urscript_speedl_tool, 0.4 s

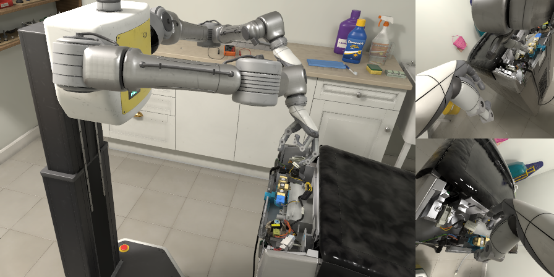R 294 589 915, -37 90 -23, 77 16 -62, 66, tips 12 11 134, 26 94 136, 7 92 135, -11 44 71. L 297 482 1170, 0 100 0, -71 0 70, 16, tips 16 -28 122, 17 -73 124, 7 -47 80, -11 -44 71. Base. Camera 700, 3 51 86, 100 -5 0

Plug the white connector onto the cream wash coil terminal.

speedl(in_tool([0.014, 0.002, 0.008, 0.13, -0.09, 0.13]), a=5) # right
rq_move(85) # right
set_thumb([-0.001, -0.008, 0.000]) # right
set_index([0.000, 0.000, 0.000]) # right
set_middle([0.000, 0.007, 0.000]) # right
set_ring([0.000, -0.002, 0.001]) # right
speedl(in_tool([0.000, 0.000, 0.000, 0.00, 0.00, 0.00]), a=5) # left
rq_move(215) # left
set_thumb([0.000, 0.000, 0.000]) # left
set_index([0.000, 0.000, 0.000]) # left
set_middle([0.000, 0.000, 0.000]) # left
set_ring([0.000, 0.000, 0.000]) # left
set_base([0.000, 0.000, 0.000])
